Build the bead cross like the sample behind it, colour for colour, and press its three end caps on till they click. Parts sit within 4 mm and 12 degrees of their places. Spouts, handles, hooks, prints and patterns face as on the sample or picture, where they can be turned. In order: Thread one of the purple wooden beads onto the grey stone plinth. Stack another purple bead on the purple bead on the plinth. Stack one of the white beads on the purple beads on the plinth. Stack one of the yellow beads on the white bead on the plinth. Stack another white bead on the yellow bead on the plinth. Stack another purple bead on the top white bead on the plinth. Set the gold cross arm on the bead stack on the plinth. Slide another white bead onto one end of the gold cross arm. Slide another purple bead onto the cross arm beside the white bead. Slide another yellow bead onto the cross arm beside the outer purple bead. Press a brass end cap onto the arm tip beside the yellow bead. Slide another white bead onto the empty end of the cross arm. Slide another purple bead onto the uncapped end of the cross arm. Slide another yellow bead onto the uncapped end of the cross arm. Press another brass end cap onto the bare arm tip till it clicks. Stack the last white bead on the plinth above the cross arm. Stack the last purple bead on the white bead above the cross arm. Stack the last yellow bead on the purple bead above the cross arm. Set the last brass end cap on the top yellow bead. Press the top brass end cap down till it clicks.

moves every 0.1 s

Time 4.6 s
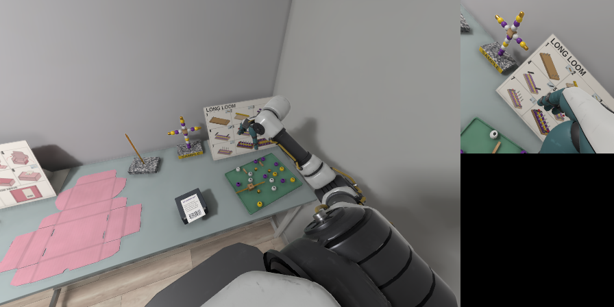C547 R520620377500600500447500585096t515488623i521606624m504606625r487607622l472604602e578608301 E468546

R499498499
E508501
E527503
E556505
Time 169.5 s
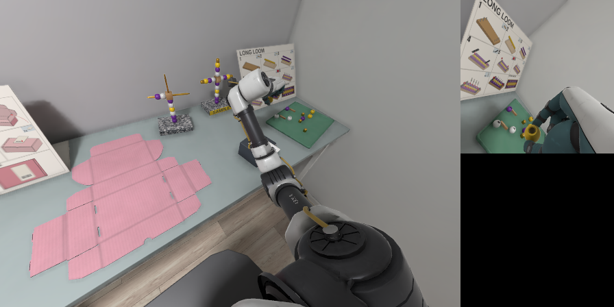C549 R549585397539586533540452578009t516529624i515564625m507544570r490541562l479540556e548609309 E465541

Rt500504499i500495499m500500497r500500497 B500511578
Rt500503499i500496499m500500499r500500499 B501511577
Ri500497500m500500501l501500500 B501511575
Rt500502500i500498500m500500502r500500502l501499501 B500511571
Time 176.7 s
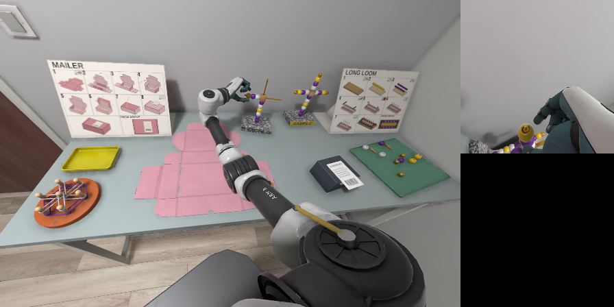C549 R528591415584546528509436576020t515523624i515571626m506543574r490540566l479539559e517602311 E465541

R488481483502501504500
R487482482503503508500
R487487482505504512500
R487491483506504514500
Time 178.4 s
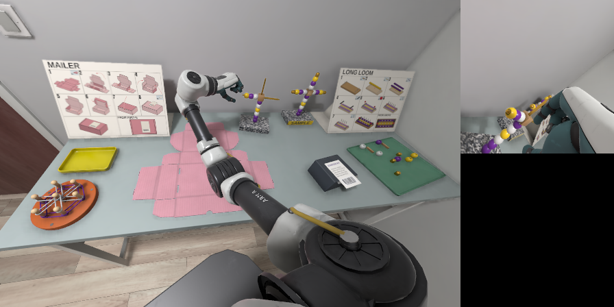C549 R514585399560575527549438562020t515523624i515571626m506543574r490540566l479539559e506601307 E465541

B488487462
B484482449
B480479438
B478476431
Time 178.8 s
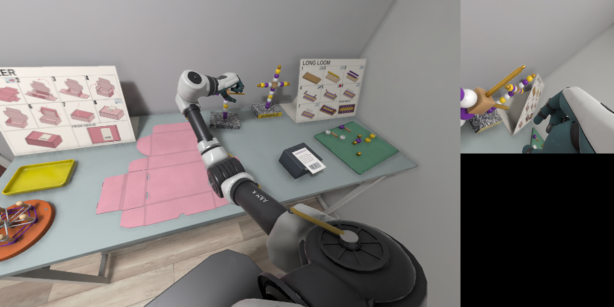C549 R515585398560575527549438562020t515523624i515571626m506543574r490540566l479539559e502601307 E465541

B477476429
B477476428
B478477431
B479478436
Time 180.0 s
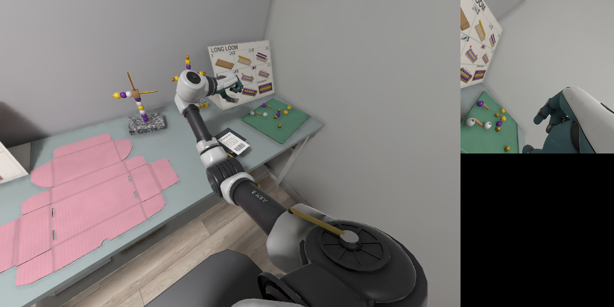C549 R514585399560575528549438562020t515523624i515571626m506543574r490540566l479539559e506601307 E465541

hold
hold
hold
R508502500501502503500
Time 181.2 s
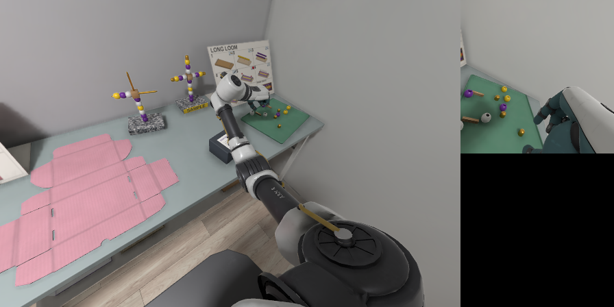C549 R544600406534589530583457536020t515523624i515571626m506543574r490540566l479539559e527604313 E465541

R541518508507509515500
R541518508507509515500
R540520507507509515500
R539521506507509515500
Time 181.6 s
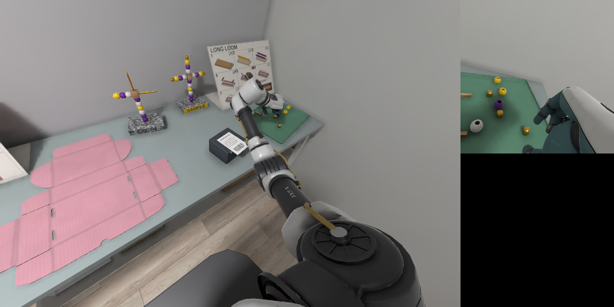C549 R561610410518592536594474520020t515523624i515571626m506543574r490540566l479539559e542603314 E465541

R538523506506509515500
R536525506506510515500
R533527505507509515500
R525528503506507512500
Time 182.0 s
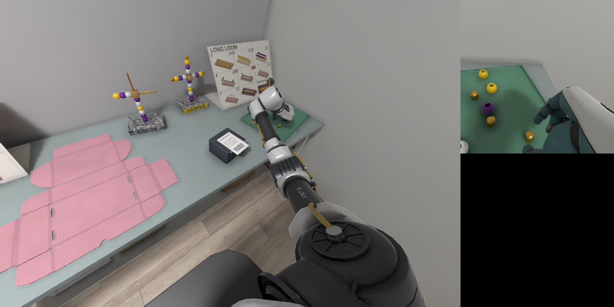C549 R574620413504591542599493507020t515523624i515571626m506543574r490540566l479539559e554602313 E465541

R517527502504505508500
R508524500
R502519499500501501500
R499510498
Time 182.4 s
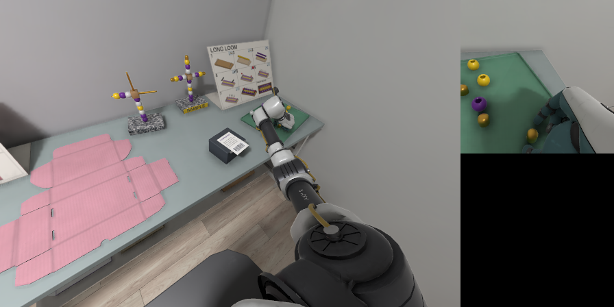C549 R579632414499589545600500501020t515523624i515571626m506543574r490540566l479539559e557603312 E465541

hold
Ri500499499
hold
Ri499499499
hold
R500498499t500511500i500490500
R500498500
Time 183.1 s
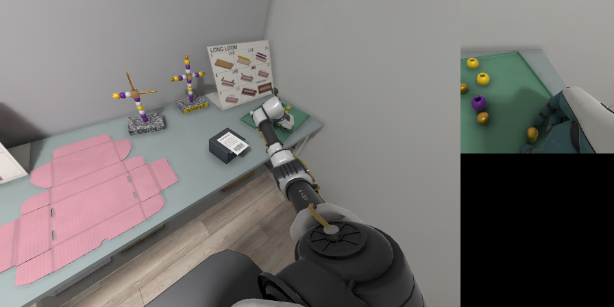C549 R579632414499589545600500502017t515523624i515569625m506543574r490540566l479539559e557604312 E465541

R500499500t500505500i501495500
R500499500t500505499i501496499l500500499
Rt500509498i501492498m500500497r500500497l500500497
Rt501511497i501490497l501500497
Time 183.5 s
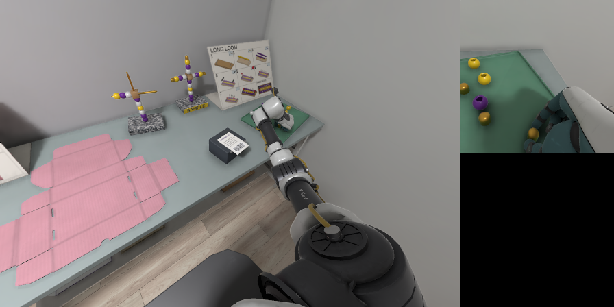C549 R579632415499589545600500502006t515531624i516561625m506543573r490540565l479539558e556603313 E465541

Rm500500497r500500497
Rt500511497m500500497r500500497l501501498
R500492498m500500497l500500498
R500482497m500500497r500500497l500500498
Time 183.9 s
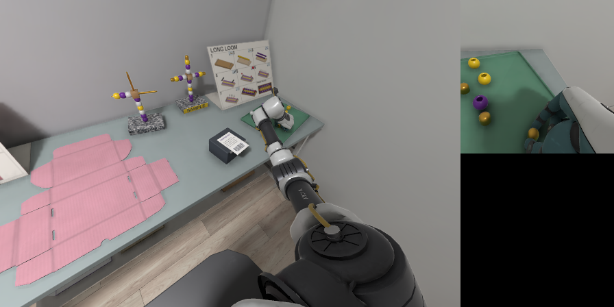C549 R579632415499589545600500502004t515532624i516560624m506543569r491540561l479540555e556603312 E465541

R502468496499498497500t501508498i501493498m500500497r500500497l500500498
R504457495495496493500t501504499i500496499m500500497l500501498
R506451494492495489500t501503499i500497499r499501499
R508450494491494487500m500501499r499502500
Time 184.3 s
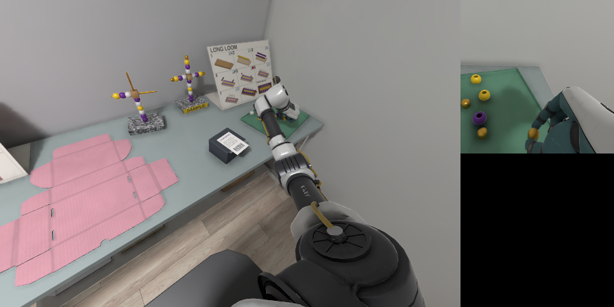C549 R581616413506592539599491507005t515532624i516560625m506543566r491540559l479540553e557599315 E465541

R510451493490493486500m500501500
R511452492490493486500m500500501l500500501
R512452492490493486500
R512453491490493486500
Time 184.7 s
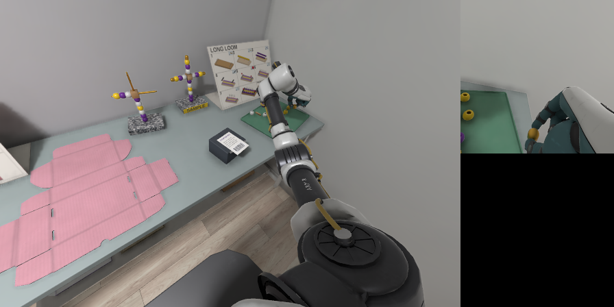C549 R586596410522594526594473520006t515531624i516560625m506544566r490541559l478540553e555592319 E465541

R512453491490493486500
R513453491490493486500
R513453490490493486500
R513454490490493486500t501504499
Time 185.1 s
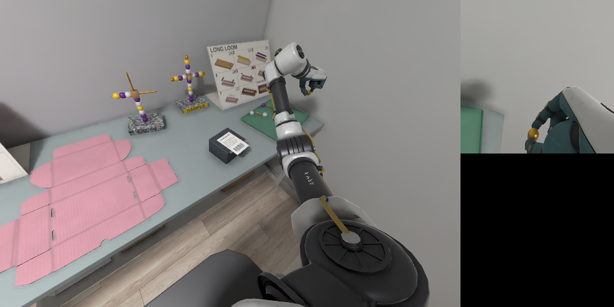C549 R592579407537592516586460533005t515531624i516560625m506544566r490541559l478540554e555585322 E465541

R513456490490493486500
R513458490491493487500
R511463492492494489500
R507473494494496492500
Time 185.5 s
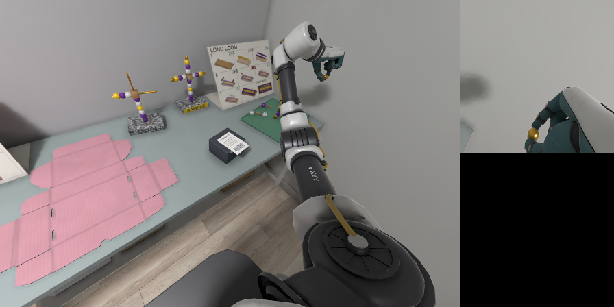C549 R598560403553585508573450547005t515531624i516560625m506544566r490541559l478540554e556579324 E465541

R504483495497498495500
R501492497499499498500
R500497498
hold
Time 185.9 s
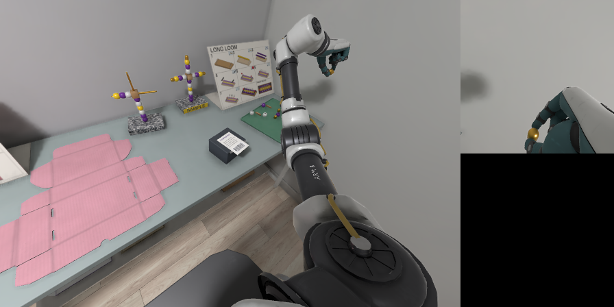C549 R600555402558582506568448552005t515531624i516560625m506544566r490541559l478540554e556578324 E465541

hold
B500500503
B502501510
B504502522
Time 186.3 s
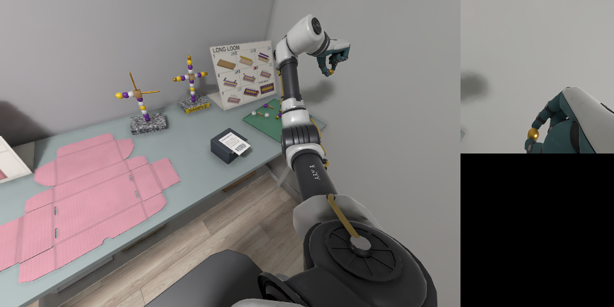C549 R600555402557582506568448552005t515531624i516560625m506544566r490541559l478540554e556578324 E464541

B506503533
B507504544
B509505554
B510505561
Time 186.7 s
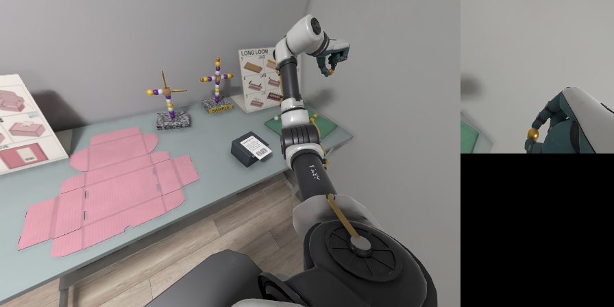C549 R599555402558582506568448552005t515531624i516560625m506544566r490541559l478540554e559578323 E465541

B512506568
B512506572
B513507578
B513507578
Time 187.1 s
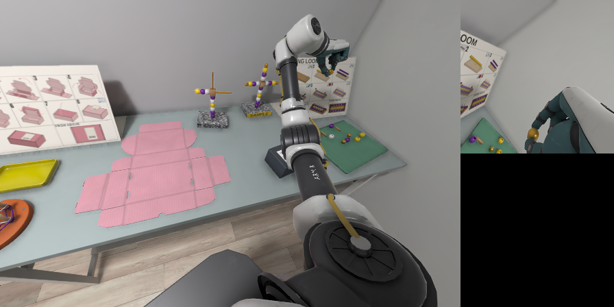C549 R599555402558582506568448552005t515531624i516560625m506544566r490541559l478540554e560578322 E465541

B513507578
B512507575
B512507572
B511506568
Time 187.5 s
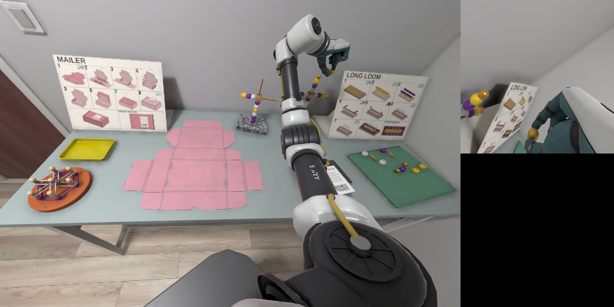C549 R600555402558582506568448552005t515531624i516560625m506544566r490541559l478540554e556578324 E465541

B510505560
B508504552
B507504542
B505503532
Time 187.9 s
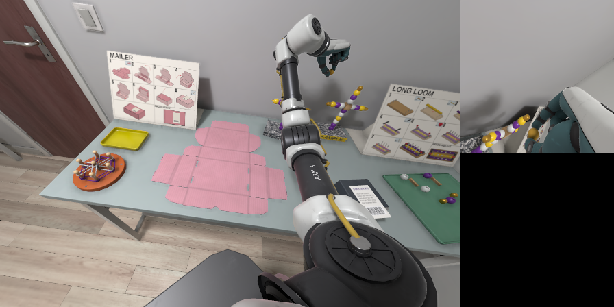C549 R600555402558581506568448552005t515531624i516560625m506544566r490541559l478540554e558578323 E465541

B503501520
B501500509
Rt500505499i501496499
Rt500504499i500497499
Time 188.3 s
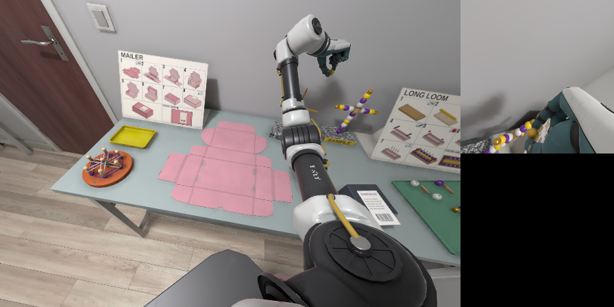C549 R600555402558582506568448552005t515532624i516560625m506544566r490541559l478540554e556578324 E465541

hold
hold
hold
hold
hold
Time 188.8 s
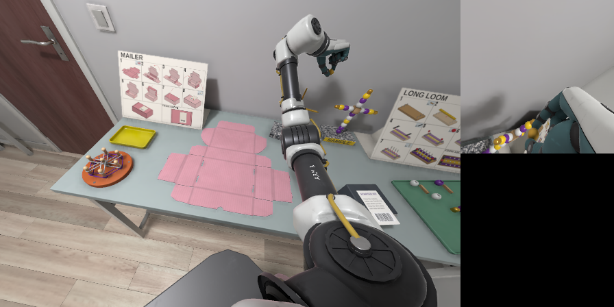C549 R600555402558582506568448552005t515532624i516561625m506544566r490541559l478540554e556578324 E465541

R490504500498500497500
R479511502495499494500
R465518506492498491500
R457521507490498488500
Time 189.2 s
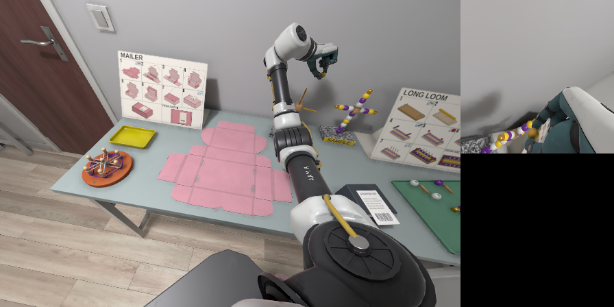C549 R592560404564577501563447556005t515532624i516561625m506544566r490541559l478540554e550582324 E465541

R453525508488498486500
R453527507488499486500
R455530507488498486500
R458533506488498486500
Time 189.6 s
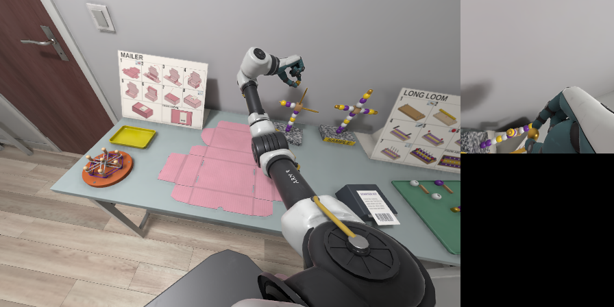C549 R572571407579561491550446568005t515532624i516561625m506544566r490541559l478540554e535587323 E465541

R463538505489498487500
R470538504490498488500
R480531502492499491500
R488520501495499494500
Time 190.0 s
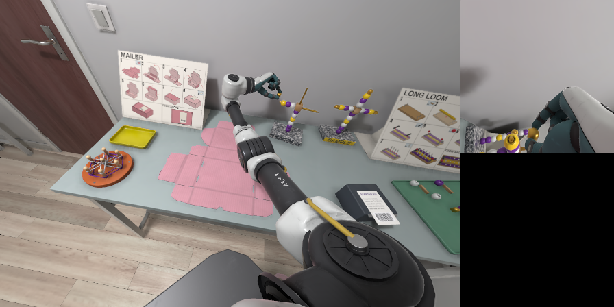C549 R560587409588544484539449577005t515532624i516561625m506544566r490541559l478540554e526590321 E465541

R494509499497499497500t501505499i501495499
Rt500503499i500497499
hold
hold
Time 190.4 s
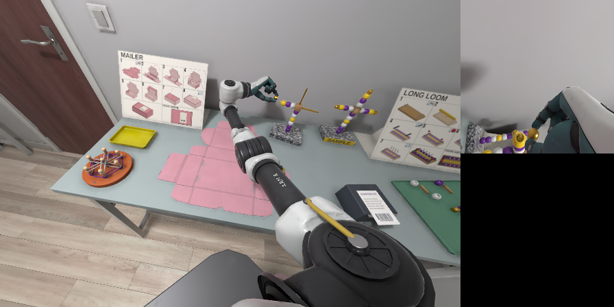C549 R558590410590541484537450579006t515531624i516560625m506544566r490541559l478540554e525590321 E465541

R503502500
R505507501
R505509501
R504507500
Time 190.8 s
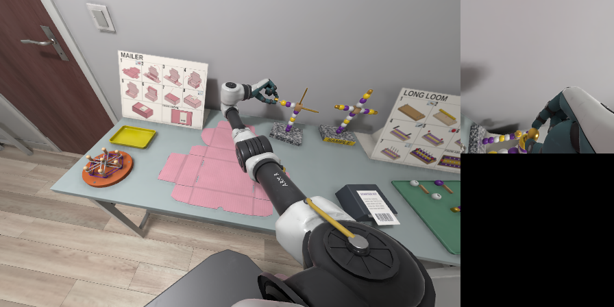C549 R560593411590541484537450579006t515531624i516560624m506544566r490541559l478540554e525589321 E465541

R505502498
R506499496
R507498496
R506497496500501500500
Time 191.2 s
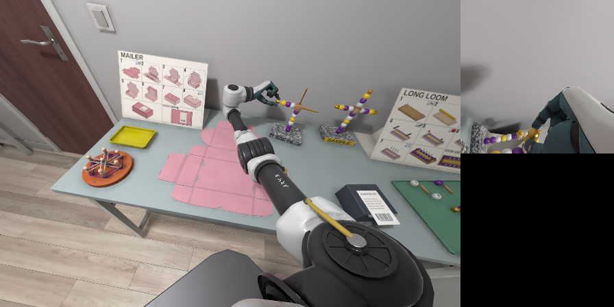C549 R562594410590541484537450579006t515531624i516560624m506544566r490541559l478540554e527591321 E465541

R503497497
hold
hold
hold
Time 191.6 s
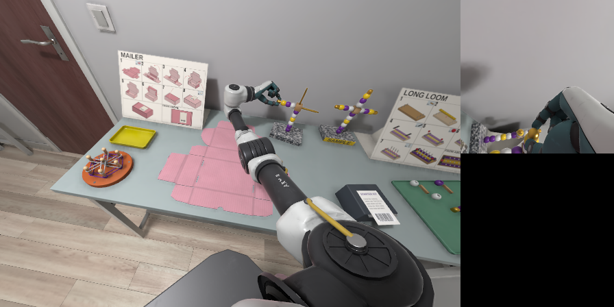C549 R563594410590541483538450578006t515531624i516560624m506544566r490541559l478540554e527591321 E465541

hold
hold
hold
hold
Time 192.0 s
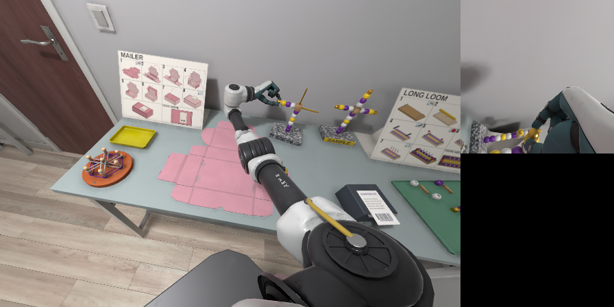C549 R563594410590541483538450578006t515531624i516560624m506544566r490541559l478540554e527591321 E465541

hold
hold
hold
hold
